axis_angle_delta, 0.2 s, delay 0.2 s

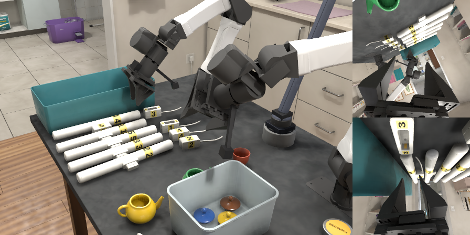R 339 -337 79, 63 -10 -77, 0 99 -13, 38. L 350 54 191, 15 -81 -57, 81 -23 54, 75. Camera 771 695 629, -43 -76 -49, -87 49 0

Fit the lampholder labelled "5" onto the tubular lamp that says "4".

right position: -1.5 1.7 5.3; rotation: 0.03 -0.99 0.13 9.7
left position: 0.0 0.0 0.0; gripper: 7.4
